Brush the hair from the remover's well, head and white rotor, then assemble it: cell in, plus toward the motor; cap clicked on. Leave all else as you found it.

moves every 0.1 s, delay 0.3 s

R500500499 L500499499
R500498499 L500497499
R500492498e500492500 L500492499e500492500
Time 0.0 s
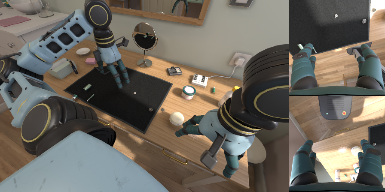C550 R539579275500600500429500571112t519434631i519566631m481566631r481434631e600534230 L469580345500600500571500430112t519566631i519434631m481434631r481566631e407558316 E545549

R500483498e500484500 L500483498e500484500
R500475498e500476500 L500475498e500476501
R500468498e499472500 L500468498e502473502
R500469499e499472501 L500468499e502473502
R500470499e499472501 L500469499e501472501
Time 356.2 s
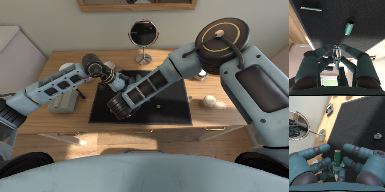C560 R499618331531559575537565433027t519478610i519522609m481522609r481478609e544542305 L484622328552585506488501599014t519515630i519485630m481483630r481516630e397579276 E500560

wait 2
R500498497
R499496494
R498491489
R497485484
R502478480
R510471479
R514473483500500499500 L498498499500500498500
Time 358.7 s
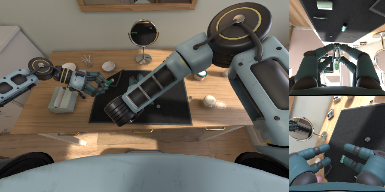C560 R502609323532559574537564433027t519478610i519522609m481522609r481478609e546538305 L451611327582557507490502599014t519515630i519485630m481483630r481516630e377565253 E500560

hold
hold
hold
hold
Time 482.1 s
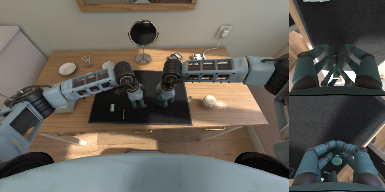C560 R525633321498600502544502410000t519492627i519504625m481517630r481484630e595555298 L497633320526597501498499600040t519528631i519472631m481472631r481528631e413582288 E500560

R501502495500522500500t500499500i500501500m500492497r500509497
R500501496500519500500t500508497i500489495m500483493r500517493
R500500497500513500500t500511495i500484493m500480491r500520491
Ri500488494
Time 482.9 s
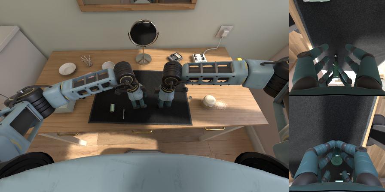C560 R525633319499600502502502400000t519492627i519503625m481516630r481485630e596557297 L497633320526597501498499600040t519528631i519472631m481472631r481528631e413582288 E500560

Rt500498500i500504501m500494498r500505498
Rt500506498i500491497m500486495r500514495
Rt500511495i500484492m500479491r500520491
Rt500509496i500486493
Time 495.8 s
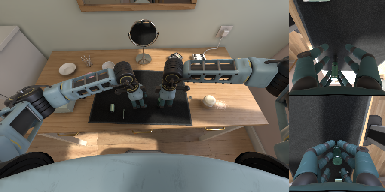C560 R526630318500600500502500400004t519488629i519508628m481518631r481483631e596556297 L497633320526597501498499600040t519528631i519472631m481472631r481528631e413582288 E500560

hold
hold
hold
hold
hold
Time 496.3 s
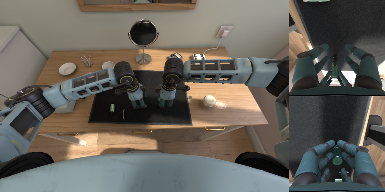C560 R526630318500600500502500400004t519488629i519508628m481518631r481483631e597556297 L497633320526597501498499600040t519528631i519472631m481472631r481528631e413582288 E500560

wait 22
R500500499 Lt500496500i500504500m500504500r500496500
R501501498500500501500 Lt500495499i500507499m500507499r500492499
R505500498 Lt500497500i500503500m500503500r500496500
R510500498 Lt500493499i500510498m500510498r500490498
R517500499 Lt500500501i500499501m500499501r500501501
R522502500 Li500498501
R526505500 Lt500503500r500504501
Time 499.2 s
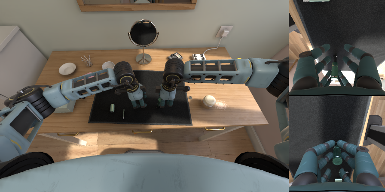C560 R526630318500600500502500400004t519488629i519508628m481518631r481483631e597556296 L497633320526597501498500600031t519524631i519476630m481477630r481523631e413582288 E500560

R527508499
R527513499 Lm500499500
R526517499
R523521499
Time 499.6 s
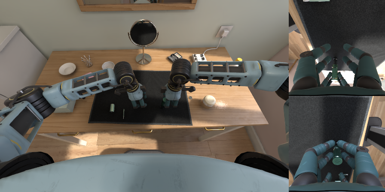C560 R533631318499600500502500400004t519488629i519508628m481518631r481483631e602556293 L497633320526597501498500600031t519524631i519477631m481477631r481523631e413582288 E500560

R519522499e508503492 L501500499
R515522499 L506501499500500503500
R511521499 L513503498500500506500
R508519499 L523507497500500511500
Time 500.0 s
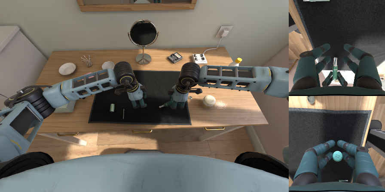C560 R542637319499600500502500400004t519488629i519508628m481518631r481483631e608557287 L497633320526597501498500600032t519524631i519476631m481476631r481524631e413582288 E500560

R506516499 L532510496500500514500
R504511499 L537511497501500517500
R502508499 L538510496501500517500
L532509496501500515500
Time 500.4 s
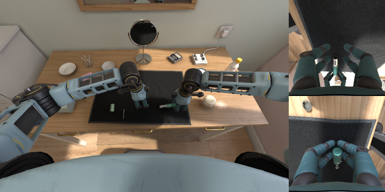C560 R546643319499600500502500400004t519488629i519508628m481518631r481483631e609558286 L501634319520598500498500600032t519524631i519476631m481476631r481524631e419582291 E500560

L525507496500500512500
L514504498
L506501499
hold
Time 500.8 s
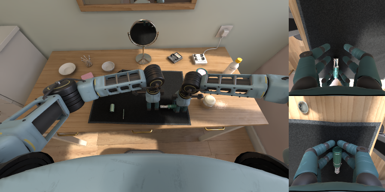C560 R547647319499600500502500400004t519488629i519508628m481518631r481483631e609560286 L514638318499600500498500600032t519524631i519476631m481476631r481524631e442581296 E500560

L499499499501500500500
hold
hold
hold
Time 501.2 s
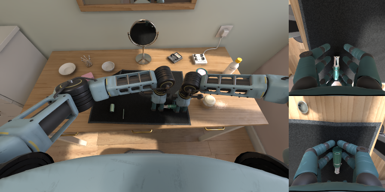C560 R547647319499600500502500400004t519488629i519508628m481518631r481484631e608560286 L516639318495600500498500600032t519524631i519476631m481476631r481524631e446581296 E500560

hold
R498499499 L498500499
hold
L498500499
hold
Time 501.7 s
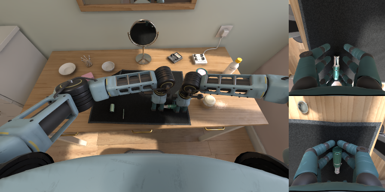C560 R547647319499600500502500400004t519488629i519508628m481518631r481484631e609560286 L516639318495600501498499600032t519524631i519476631m481476631r481524631e446581296 E500560

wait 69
L503506499t500498500i500504499m500504499r500496499
L506512499499501500500t500495499i500509498m500509498r500491498
L507516499t500499500i500503499m500503499r500497499
L507516499i500498501m500498501r500502501
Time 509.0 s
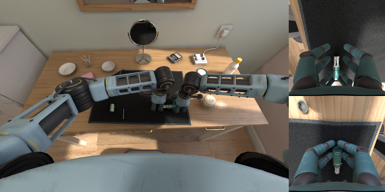C560 R547647319499600500502500400004t519488629i519508628m481518631r481484631e608560286 L516639318495600501498499600032t519524631i519476631m481476631r481524631e446581296 E500560

L504514499t500502501
L502510499
L500507499i500498500r500502500
L499505499t500495500i500505500m500505500r500494500
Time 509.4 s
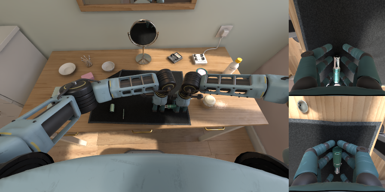C560 R547647319499600500502500400004t519488629i519508628m481518631r481484631e608560286 L518644318494600500499500600025t519522631i519480630m481480630r481520630e448582296 E500560

Lr500494500
Lt500495500i500505500m500506500
Lt500495500i500505500m500506500r500494500
Lt500495500i500505500m500506500r500497500
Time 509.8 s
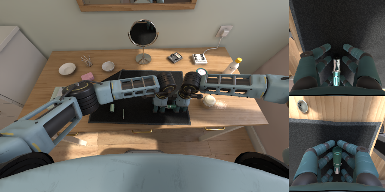C560 R547647319499600500502500400004t519488629i519508628m481518631r481484631e608560286 L519647318494600500499500600025t519521631i519480631m481480631r481520631e449583295 E500560

Lt500495500i500505500m500500499r500499500
Lt500495500i500505500m500500499r500499499
Lt500495500i500505500r500499499
Lt500495500i500505500
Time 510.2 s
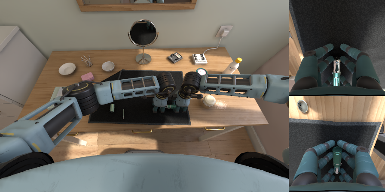C560 R547647319499600500502500400004t519488629i519508628m481518631r481484631e608560286 L519647318495600500499500600014t519515631i519485631m481484632r481517632e449583295 E500560

Lt500495500i500505500
Lt500495500i500505500
Lt500495500i500505500
Lt500494500i500506500
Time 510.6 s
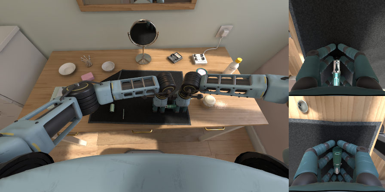C560 R547647319499600500502500400004t519488629i519508628m481518631r481484631e608560286 L519647318495600500499500600001t519508631i519491631m481483631r481517631e449583295 E500560

Lt500494499i500507499
Lt500494497i500509496m500507498r500493498
Lt500491495i500514493m500513496r500487496
Lt500489494i500518490m500516494r500484494
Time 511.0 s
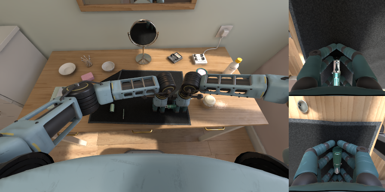C560 R547647319499600500502500400004t519488629i519508628m481518631r481484631e608560286 L519647318495600500499500600000t519505633i519492633m481483631r481517631e449583295 E500560

hold
Li500517491
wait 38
R499494499 L499493499
R499487499t500504499i500495498m500486495r500514495 L498487499t500486493i500522488m500519492r500480492
R496480500t500506497i500491496m500482492r500518492 L496480499t500485492i500523487m500521491r500479491
R493476499m500481492 L493477499501500500500r500479491
R487475500494501499500 L487475498509500500500
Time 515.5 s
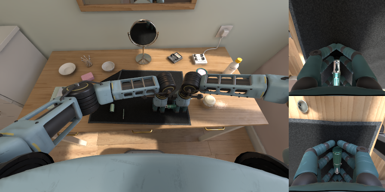C560 R547646319499600500502500400004t519488629i519508628m481518631r481484631e609560286 L519647318495600500499500600000t519504632i519493632m481484631r481516631e449583295 E500560

R482477501488501499500t500497502i500504502m500490497r500509497 L481477496518499500500t500488494i500519490m500517493r500483493
R479485502483501500500t500493503i500509504m500497499r500503499 L479484495525499500500t500495498i500509496m500507498r500493498
R480491502481501500500 L481492495527499500500t500496498i500507496m500506498r500494498
R483497501481501500500t500501500i500500499m500489496r500510497 L483498495528499500500t500497498
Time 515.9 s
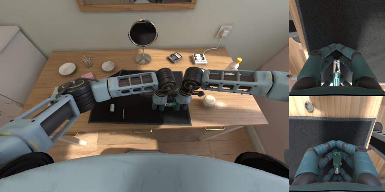C560 R545639319499600499501499400000t519492627i519504626m481517630r481484630e609557287 L517640318495600503499497600000t519504632i519494632m481485631r481515631e446581296 E500560

R484499501481501500500t500508497i500490495m500482493r500517493 L485501495528499500500i500507496e490491504
R484500501481501500500t500509496i500488494m500481492r500518492 L485502495528499500500e497483508
R484500501481501500500m500481492 L485502495528498500500e505477511
R486500501481501500500t500501500i500499500m500485494r500513495 L486502495528498500500t500497498i500506497e514477511
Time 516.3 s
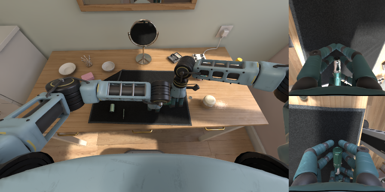C560 R538636319500597475500475403006t519488629i519510628m481518631r481485630e599559295 L510636318494593536498464593000t519505632i519493632m481484631r481517632e437579297 E500560

R488500501481501500500t500494502i500508503m500501500r500498501 L488502495528499501500e523480509
R492501501481501500500t500496503i500506504m500504503r500495504 L492502496528499501500t500499498i500505497m500504499e533484506
R495501501482501500500t500500501i500502501m500500501r500499501 L496502496528499501500e541489502
R498501501482501500500t500507498i500492497m500491497r500509497 L499502497528498500500t500499499e548492498
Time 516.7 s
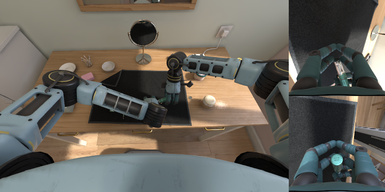C560 R534636319500590457499457410000t519492628i519505626m481507627r481495626e591561299 L506637317493579561497439579000t519505631i519493632m481487630r481514631e438574300 E500560

R499500500483501500500t500510496i500486494m500486494r500515493 L500502498527498500500i500504498m500501500e548496494
R500500500487501500500t500507497m500489495r500512494 L501501498519499500500
Rt500504499i500493498m500492498r500508497 L501500498511500500500
Rt500498501i500503502m500503501r500498501
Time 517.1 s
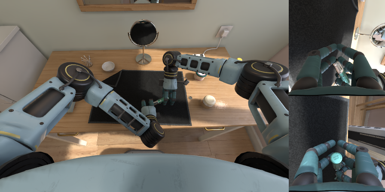C560 R532636319500577436497436423000t519492628i519506627m481507628r481493628e579567302 L504637316491551585497414551000t519506630i519493631m481490629r481510629e455569301 E500560

Rt500497501i500504502m500504501 L499500499
Rt500498501m500503501r500499501
Rt500502500i500499500m500498500r500503500
Rt500507498i500491496m500490496r500510496
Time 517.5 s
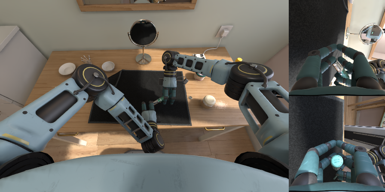C560 R532636319499571429497429429000t519492629i519505628m481506628r481493628e576568302 L504637316491539592497408539000t519506630i519493631m481490630r481510629e459569300 E500560

Rt500510496i500486493m500485493r500515493
Ri500488494m500488494r500513493
Rt500501500i500498500m500498500r500503499
Rt500498501i500502501m500502501r500498501
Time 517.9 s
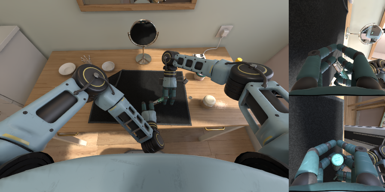C560 R532636319499571429497429429000t519492629i519506629m481507629r481494629e576568302 L504637316491539592497408539000t519506630i519493631m481490630r481510629e459569300 E500560

Ri500502501
Lt500499499
Rt500503499i500496499m500496499r500505498
Rt500508497i500489495m500489495r500512494
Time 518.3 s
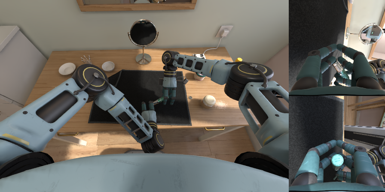C560 R532636319499571429497429429000t519492630i519506629m481507629r481493629e576568302 L504637316490539591497408539000t519506630i519493631m481490630r481510629e459569300 E500560

Rt500510496i500486493m500485493r500516492
Rt500507496i500490494m500489494r500512494
Rt500500499i500499500m500499500r500502500
R499500498t500498500i500502500m500502500r500499500 L499500499498500499500
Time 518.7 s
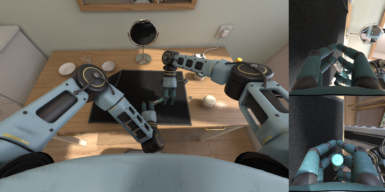C560 R532636319499571429497429429000t519493630i519505629m481506629r481494629e576568302 L504637316490539591497408539000t519507630i519494630m481490630r481510629e459569300 E500560

R499501498t500499501 L499500500496501498500
R499503499502499500500 L499502501492503497500
R499504500505498501500t500504499i500495498m500494498r500506497 L499504502489505496500
R499507501509496502500t500508496i500488494m500487494r500513494 L499506502486507495500t500498499
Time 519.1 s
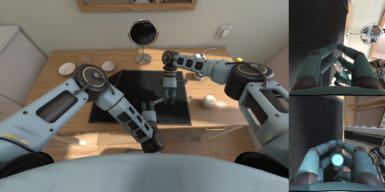C560 R532636319499571429497429429000t519492629i519506629m481507629r481493630e576568302 L504637316491540591496409540000t519507630i519494630m481490630r481510629e458569300 E500560

R500508501513494502500t500510495i500485493m500485493r500515492 L498508503484507495500
R500510501516493502500t500504498i500493497m500493497r500508496 L498509503483507495500e474483508
R500511502519492503500t500498501i500502501m500502501r500499500 L498510503483507495500e476484506
R499511502521491503500 L499510502485507494500
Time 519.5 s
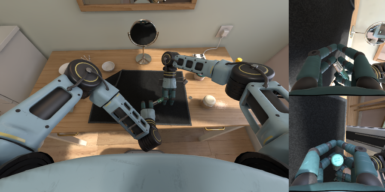C560 R532638320500575434500434425000t519494629i519505628m481506628r481494629e578567302 L504639317498552585495415552000t519507630i519494630m481490630r481510629e452565302 E500560

R499510502522491504500 L499510502487506495500
R499509502522491504500t500501499i500499499m500499499r500502499 L499509501490505496500
R499508503522491504500t500506497i500491496m500491496r500510496 L499507500493504497500
R500506503521491503500t500501501i500501502m500500502r500495502 L499506500
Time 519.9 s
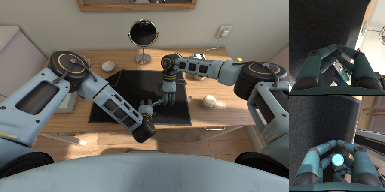C560 R532642321503586449508449414000t519492630i519507629m481507629r481492629e583566301 L504643318507565575495425566000t519507630i519494630m481490630r481510629e446561304 E500560

R500504502520491503500m500503502 L499504499498501499500
R499502502518492503500i500501502m500506502e514491495 L500503499499500500500
R499500502517492503500t500503501i500498501 L500501499
R499500502515493503500t500503499i500495498m500494498r500506498 L499500499
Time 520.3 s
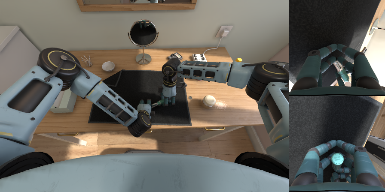C560 R532645323503596473520473406000t519493630i519506629m481507629r481493629e589563299 L504646318513572568495432573000t519507630i519494630m481490630r481510629e441560304 E500560

R499501501513494502500t500508496i500488494m500484494r500515494 L496499499t500492498i500510496m500505498r500495498
Rt500509494i500485491m500481491r500518492 L494498497t500500501i500501501m500502502r500499502
R499501500505498501500t500504497i500493496m500492497r500507497 L492497496t500506501i500494501m500495502r500505502
R499501499t500499499i500498498m500499499r500501499 L493496496494497501500t500520500i500481500m500484501r500517502
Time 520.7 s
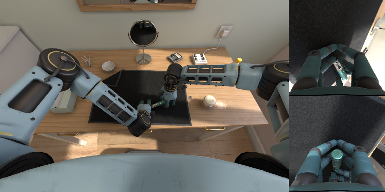C560 R532646324501600493529493405000t519493632i519507631m481511631r481488631e594561297 L504647318513573568495432574000t519507630i519494630m481490630r481510629e441560304 E500560

Rt500490501i500510501m500510501r500492501 L495495497486494502500m500485501r500515501
R499501499t500482501i500518501m500518501r500484501 L498494498479491502500t500512500m500489500e492484502
Rt500483501i500518501m500518501r500484501 L499494497475489502500t500503500i500490500m500495500
L500493497473488502500i500492501
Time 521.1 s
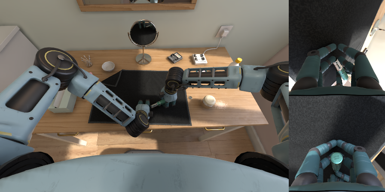C560 R531647325500600501533501405000t519492630i519506630m481506630r481492630e596561296 L502646317512575565495435576017t519518631i519485631m481483631r481517631e438559304 E500560

R500499499t500497500 L501493497472488503500
L502493498472488502500t500499500i500499500
L502493498472488502500i500502500
L502493498473488502500i500503500
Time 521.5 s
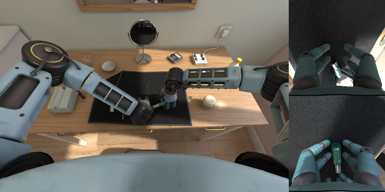C560 R531647325500600501533501405033t519475631i519524631m481524631r481476631e595561296 L501644316503590543485458590034t519525631i519474631m481476631r481524631e436554305 E500560

L502493498474489502500
Ri500499500 L505490499480492502500
L508488500
L507489500
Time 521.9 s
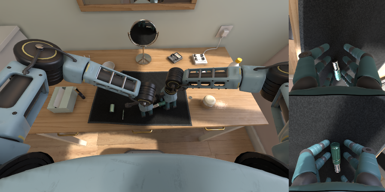C560 R531647325500600501533501405034t519475631i519525631m481525631r481475631e596561296 L502642315496599512473488595033t519524631i519475631m481476631r481524631e435555305 E500560

L504493500499499500500
L501497499
hold
hold
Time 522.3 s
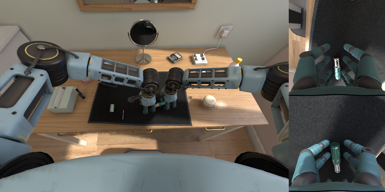C560 R531647325500600501533501405033t519475631i519524631m481525631r481475631e596561296 L504639315495600498468500595032t519524631i519476631m481476631r481524631e437555305 E500560

R501501503498497502500 Lt500499500i500503499m500503499r500497499
R503502505497494504500t500505500i500496500m500496500r500504500 L500501499t500493498i500511497m500511497r500489497
R503501505497494505500 L503506500501498499500t500497500i500505499m500505499r500494499
R502500502499496503500t500505500i500496500m500496500r500504500 L507512501501496499500t500492498i500512497m500512497r500488497
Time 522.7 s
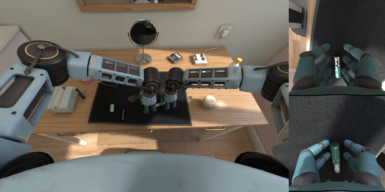C560 R531647325500600501533501405033t519475631i519524631m481525631r481475631e596561296 L504639315495600498467501595032t519524631i519476631m481476631r481524631e437555305 E500560

Rt500505500i500496500m500496500r500504500 L509516502501495499500t500502501i500496501m500496501r500505501
Rt500505500i500496500m500496500r500504500 L509517501501495499500i500494502m500494502
Rt500505500i500496500m500496500r500504500 L506515501r500508502
Rt500505500i500496500m500496500r500504500 L503511500
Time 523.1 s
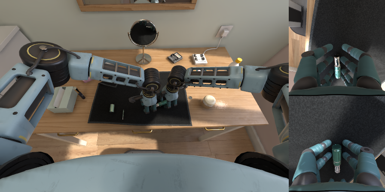C560 R532647326495600498538499407025t519480631i519521631m481522631r481479631e597561295 L505640315496600498466500594019t519519630i519484629m481484629r481516629e438556305 E500560

Rt500505500i500496500m500501500r500499500 L501507499t500501500
Rt500505500i500496500 L499505499
Rt500505500i500496501 L499503499
Rt500505500i500496500
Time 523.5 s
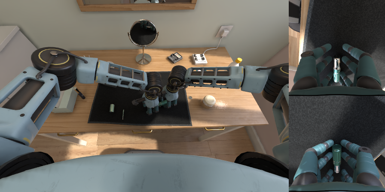C560 R532647326495600498538500408014t519486631i519516631m481518631r481481631e597561295 L508646316496600498462500592026t519521631i519479631m481479631r481521631e441559304 E500560

Rt500505500i500496500
Rt500505500i500495500
Rt500505500i500495500
Rt500505500i500495500
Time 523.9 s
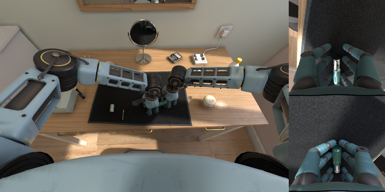C560 R532647326495600498538500408002t519493631i519511631m481520631r481480631e597561295 L508647316497600499462500592027t519522631i519478631m481478631r481522631e441560304 E500560

Ri500494499
Ri500493499
Ri500492499 Lt500496500i500505500m500505500r500495500
Ri500491498
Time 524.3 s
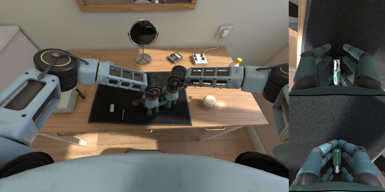C560 R532647326495600498538500408000t519496632i519509632m481520631r481480631e597561295 L508647316497600499462500592027t519522631i519478631m481478631r481522631e441560304 E500560

Rt500510495i500487493m500491497r500509497 Lt500496500i500505500m500505500r500495500
Rt500520488i500472482m500475489r500525489 Lt500496500i500505500m500505500r500495500
Rt500529480i500460469m500463478r500537478 Lt500496500i500505500m500503500r500498500
Rt500530478i500458465m500461475r500539475 Lt500496501i500505500m500500499r500501500
Rt500529479 Lt500496500i500505499m500500499r500500499
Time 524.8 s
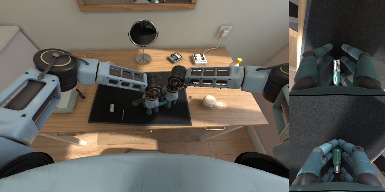C560 R532647326495600498538500408000t519496633i519508633m481519631r481481631e597561295 L508647316497600499462500592019t519518631i519482631m481482631r481518631e441560304 E500560

Lt500495500i500505500
Lt500494500i500505500
Lt500495500i500504500
Lt500495500i500505500r500501500
